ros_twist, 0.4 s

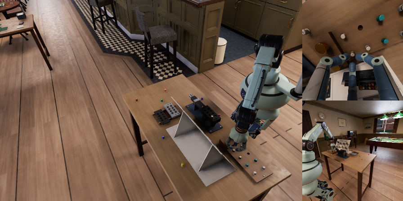R 457 315 57, 0 0 -100, 79 61 0, 18, tips 0 -17 147, 15 8 147, -15 8 147. Base. Camera 1058 739 1003, -24 -70 -67, -92 39 -8

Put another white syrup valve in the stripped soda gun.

twist: {linear: {x: 0.000, y: 0.000, z: -0.044}, angular: {x: 0.00, y: 0.00, z: 0.00}}
gripper: {position: 0.018}
thumb: {thumb_x: 0.000, thumb_y: 0.000, thumb_z: 0.000}
index: {index_x: 0.000, index_y: 0.000, index_z: 0.000}
middle: {middle_x: 0.000, middle_y: 0.000, middle_z: 0.000}
cmd_vel: {linear: {x: 0.000, y: 0.000}, angular: {z: 0.000}}
